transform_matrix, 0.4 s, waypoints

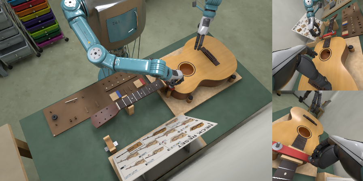R 594 38 182, 1 1 -100, 31 95 1, 21, tips 16 28 124, 24 64 125, 6 65 125. L 461 303 229, 0 0 -100, -71 71 0, 96, tips 15 12 123, 21 -106 124, 4 -106 125. Base. Camera 919 -389 1089, -38 24 -89, 52 85 0
right matrix: -0.950 0.311 0.013 0.594 0.311 0.951 0.006 0.038 -0.010 0.010 -1.000 0.182; gripper: 0.021; thumb: 0.016 0.028 0.124; index: 0.024 0.064 0.125; middle: 0.006 0.065 0.125
left matrix: -0.707 -0.708 0.000 0.461 -0.708 0.707 0.004 0.303 -0.003 0.003 -1.000 0.229; gripper: 0.096; thumb: 0.015 0.012 0.123; index: 0.021 -0.106 0.124; middle: 0.004 -0.106 0.125
base: 0.000 0.000 0.000

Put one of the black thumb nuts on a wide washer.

right matrix: -0.950 0.313 0.004 0.595 0.313 0.949 0.016 0.038 0.001 0.017 -1.000 0.167; gripper: 0.007; thumb: 0.018 0.047 0.118; index: 0.022 0.054 0.123; middle: 0.006 0.056 0.121
